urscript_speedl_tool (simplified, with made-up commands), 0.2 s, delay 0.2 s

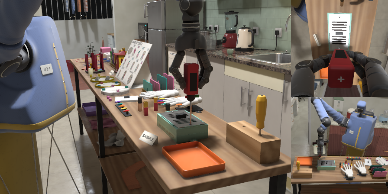R 150 241 1100, 0 100 1, 96 0 27, 35, tips 0 -29 175, 15 29 178, -15 29 177. Base. Camera 1300, -1 25 97, 100 4 0

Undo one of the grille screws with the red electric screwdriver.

speedl(in_tool([0.001, 0.002, -0.004, 0.00, 0.00, 0.00]), a=5)
rq_move(221)
set_thumb([0.000, 0.000, 0.000])
set_index([0.000, 0.000, 0.000])
set_middle([0.000, 0.000, 0.000])
set_base([0.000, 0.000, 0.00])
